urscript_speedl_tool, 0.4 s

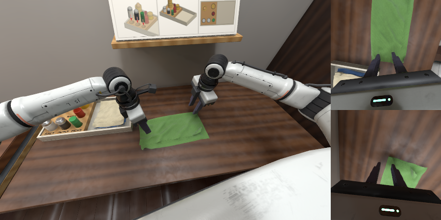R 143 452 412, -9 98 19, 30 21 -93, 40. L -87 446 296, 17 98 9, 43 1 -90, 44. Base. Head -19 49. Camera 1305, 0 75 66, 100 0 0

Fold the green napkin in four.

speedl(in_tool([-0.016, 0.047, -0.031, 0.09, 0.10, -0.62]), a=5) # right
rq_move(166) # right
speedl(in_tool([0.010, -0.042, -0.010, 0.15, 0.05, -0.62]), a=5) # left
rq_move(168) # left
set_base([0.000, 0.000, 0.000])
set_head([0.00, 0.00])
